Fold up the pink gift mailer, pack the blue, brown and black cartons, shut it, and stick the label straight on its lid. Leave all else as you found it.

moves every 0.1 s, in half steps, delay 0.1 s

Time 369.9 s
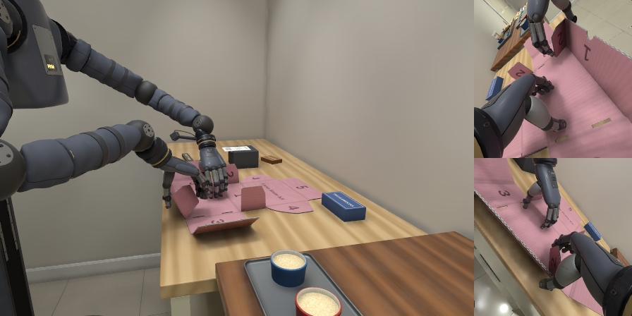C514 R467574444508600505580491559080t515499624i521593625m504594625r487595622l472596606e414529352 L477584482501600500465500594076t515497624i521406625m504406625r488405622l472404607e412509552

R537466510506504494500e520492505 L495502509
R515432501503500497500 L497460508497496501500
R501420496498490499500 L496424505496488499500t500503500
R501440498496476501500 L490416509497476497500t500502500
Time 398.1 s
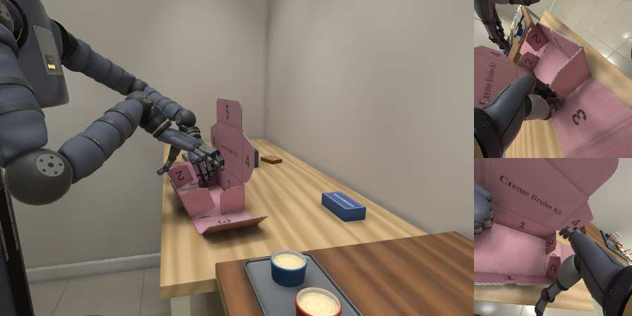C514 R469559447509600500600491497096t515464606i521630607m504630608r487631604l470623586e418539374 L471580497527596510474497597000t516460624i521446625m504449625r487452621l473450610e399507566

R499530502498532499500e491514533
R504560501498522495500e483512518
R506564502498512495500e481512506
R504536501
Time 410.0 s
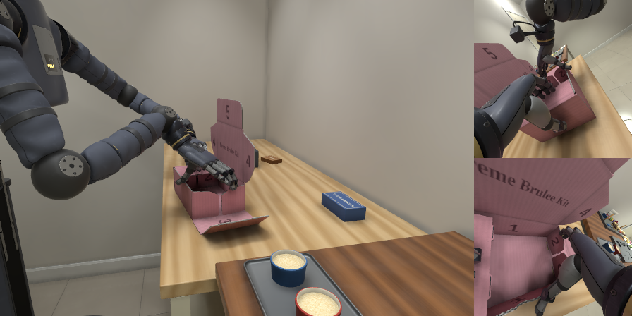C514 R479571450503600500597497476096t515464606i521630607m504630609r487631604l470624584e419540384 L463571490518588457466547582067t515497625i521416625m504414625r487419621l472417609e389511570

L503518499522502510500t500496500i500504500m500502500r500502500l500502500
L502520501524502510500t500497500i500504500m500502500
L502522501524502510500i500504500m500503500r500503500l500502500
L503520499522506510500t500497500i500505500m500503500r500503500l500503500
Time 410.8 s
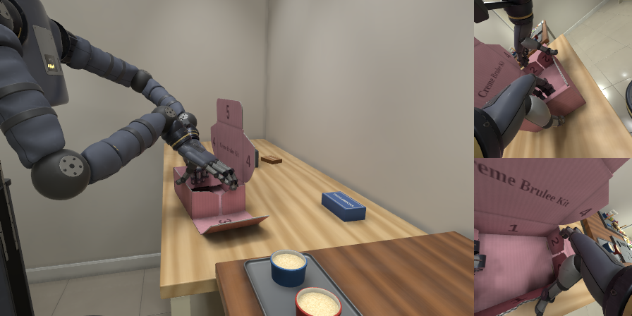C514 R479571450503600500597497476096t515464606i521630607m504630609r487631604l470624584e419540384 L463578491505599487467514594052t515488625i521422625m504419625r487424621l472423609e405496567

Ri500491507 L500508506513508505500t500495499i500506500m500505500r500504500l500504500
R498516499 L500504506502510501500t500495499i500507500m500505500r500505500l500505500
Rt502502501 L499502508492510499500t500495500i500507500m500505500r500505500l500505500
L497502509482508498500t500496499i500508499m500504499r500505500l500505500
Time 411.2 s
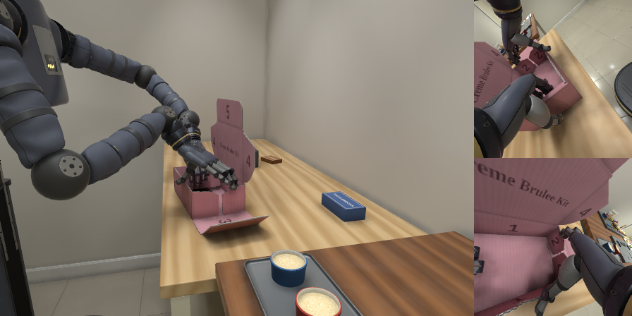C514 R479571450503600500597497476096t515464606i521630608m504631608r487631604l470624584e419540384 L462579492503600492473508596042t515483624i521426625m504425625r487430621l472428609e406496567

L498500512479506495500t500495500i500508499m500504500r500504500l500504500
Rt501502502i501490505m500500499 L498500512479502495500t500494500i500509499m500504500r500504500l500504500
L501500511482500496500t500494500i500509499m500504500r500503500l500503500
L502502507489500496500t500493498i500510498m500505499r500504500l500504500
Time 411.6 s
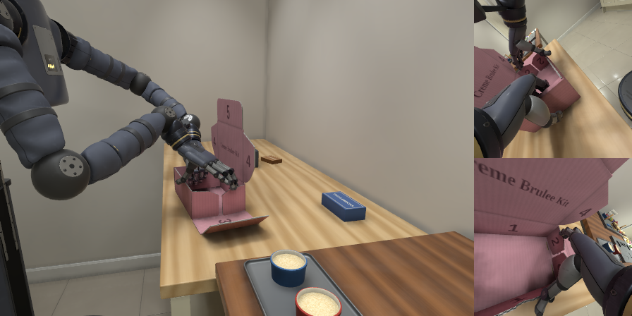C514 R479571450503600500597497476096t516463606i521630607m504631608r487631604l470624584e419540384 L461579493505598478477522595031t515476624i520431626m504430625r487435622l472433609e399503569

Rt501502502 L502500505494500498500t501492498i500511498m500506499r500505500l500504500
Lt501492498i500511498m500505499r500505500l500504500
Rt500502502m500500501 Lt500493499i500511498m500504500
L503500503t500493499i500511498m500504500r500503500l500503500
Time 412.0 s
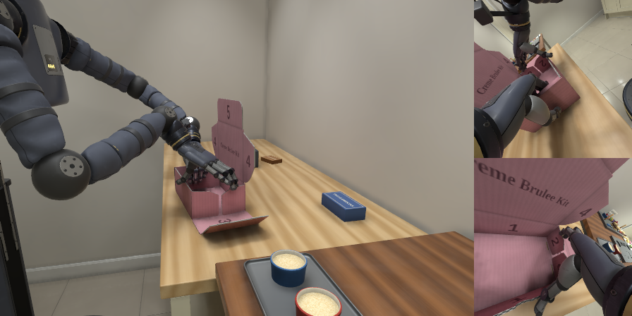C514 R479571450503600500597497476096t516463606i521630607m504631608r487631604l470624584e419540384 L461579494506597475477526594017t516469622i521437625m504437624r487440622l472438609e398504569

Lt500491498i500511497m500504500r500503500l500503500
Lt501490497i500512497m500505499r500504500l501504500
Lt501488496i499513496m500505499r500504500l501504500
Lt501487496i499514496r501504499
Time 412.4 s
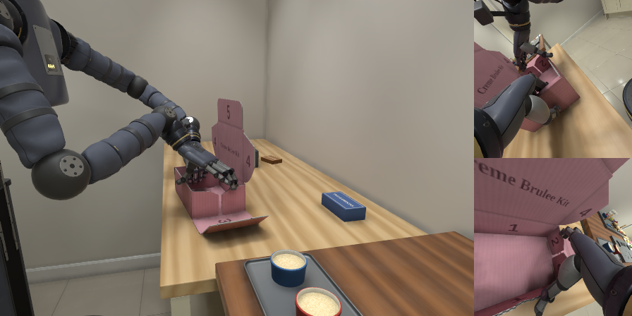C514 R479571450503600500597497476096t516464606i521630607m504631608r487631604l470624584e419540384 L461579494506597475477526594012t516467622i521439626m504440624r487442622l472442609e398504569

Rt499502502i500491506 Lt501485495i499514495m500505499r501504498l500502500
Lt501483494i500515495r501504498l500502500
Rt499502501 Lt502481494i500515495m500505499l500502500
Lt502480493i499516495m500505498r500502499l500502500
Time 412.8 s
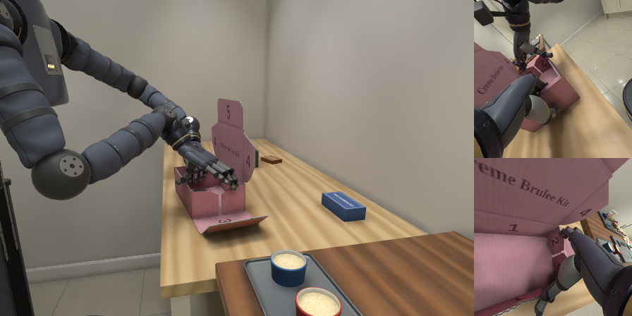C514 R479571450503600500597497476096t515464607i521630607m504631608r487631604l470624584e419540384 L461579494506597475477526594009t516466622i521441626m504442624r488444621l473444609e398504569

Lt502479492i498516494m500505498l500502500
Lt502479491i498516494m501505498r500501500l500503500
Lt502478491i499516494m501506499
Lt502477490i500517493r500502499l501502499
R490504499t500500501i500489509m500491508r500491507l502492509 L503500497508500503500t502475490i500518493m500506498r500503499l501502499
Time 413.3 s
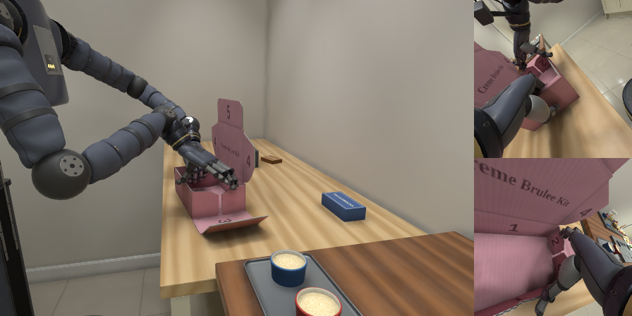C514 R479571450503600500597497476096t515464606i521630607m504631608r487631604l470624584e419540384 L461579494506597475477526594004t516464623i520445626m505446624r488446621l472447610e398504569

R476484502i500487510m500487510r500488510l502489511 L504500495523500506500r500502499
R467466510500498506500t500499499i499486510m500489508r500488510l502489511e506498506 L502500494525500506500t501479492i496516494m500504498r500501500l500501500
R466454518501494503500i500486509m500503496r500488508l501489509 Lt499481493i494514495m500503499
R470456521501488498500i500489507r500487508l500489508 Lt499483494i496513495r500499500
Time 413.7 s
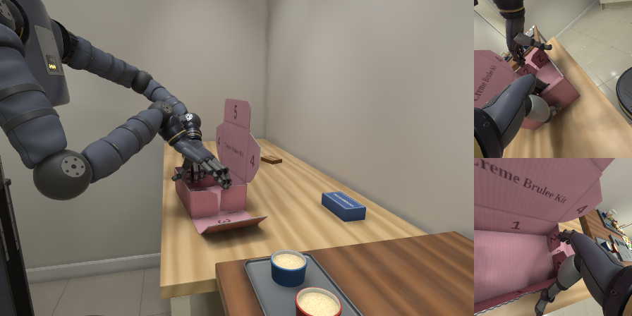C514 R474566452501600500597499477096t515464606i521617617m504619618r487619615l472613596e420540385 L462579494503599488476513596003t517465623i522445626m504446624r487447621l473448609e404498568

R471468516499482496500i500489506r500487506l500491506 L499502502t501485495i499511496m500502499
R476480509499478496500i500488504r500488503l500489506 Lt501486495
R480488504499478496500i500489502r500489501 Li499510496
R481490500499478496500i500492501r500495500 Lt501487495m500502499
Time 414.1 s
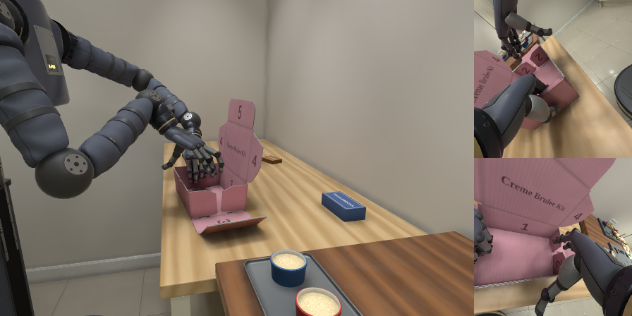C514 R468560455504600500599496490096t515463606i521602625m504627611r487603621l472600605e420540383 L462579494503599487477513596004t516465623i520445626m504446625r487446621l472448609e404498568

R483490501501478496500t500501501i500498500r500502500l500504498
R482490502502478494500t500505504i500498501m500498501r500508500l500508496 Lt501487496
R482492502500478494500t500504504i500497500m500497503r500496500l500499501
R480492502500478494500t501510508i500497500m500489509r500495500 Lt501486496
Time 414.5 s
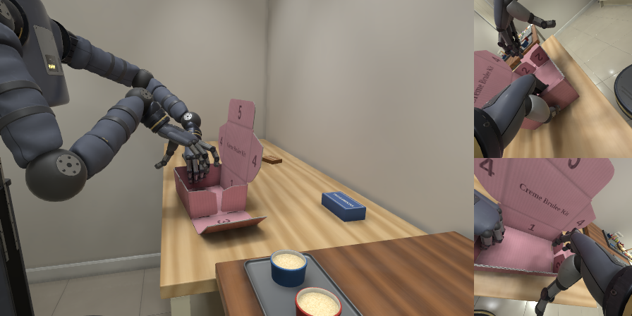C514 R465557455508600501599492506096t515466608i521596626m504626611r487604622l472603603e420539377 L462579494503599487477513596004t516465623i521445626m504446625r487446621l472448609e404498568

R480492502499478496500t500509507m500489509r500495500l501493503e503490473 Li500509497
R479492506501478496500t500511507m500488508r500496500e504490476
R479494512502478494500t500511507m500487507
R475500523504480495500t500511507m500487505
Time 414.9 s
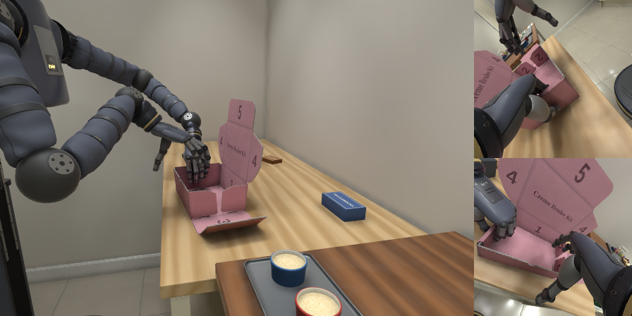C514 R460556456512599503597488522096t515477617i521594625m504613621r488596622l473595606e420537372 L462579494503599488476513596004t516465624i522445626m504446625r487446621l472448609e404498568

R471506536504480495500m500488503
R467510548506482496500t500509504m500489501
R466514552506484496500t500514502m500495500
R466516552508486496500m500496500
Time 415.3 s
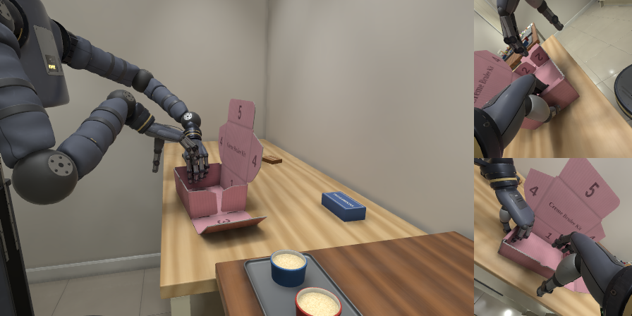C514 R454557464515599508592483535092t515489623i521594625m504598626r488595622l473595606e418539375 L462579494503599488476513596004t516465624i522445626m504446625r487446621l473448609e404498568

R467516554508486496500t500503501i500499500m500499500e492510523
R467514554508486496500t500505502i500496501m500495500e496508524
R467514554508486496500t500503500i500499500m500500499
R473512542505488498500t500510500i500497500m500499500
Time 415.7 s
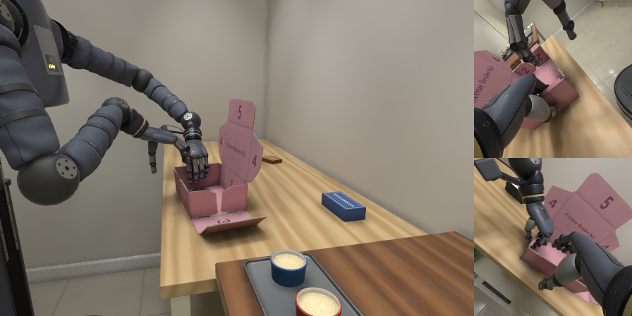C514 R447560476516598515587479544080t515498626i521592626m504594625r488595622l473595606e416541381 L462579494503599488476513596004t516465624i522445626m504446625r487446621l473448609e404498568

R487506519t500512499i500496500m500499500
Rt500512500i500495500m500497500
Rt500493499i500504500m500499500l500498501
Rm500501500
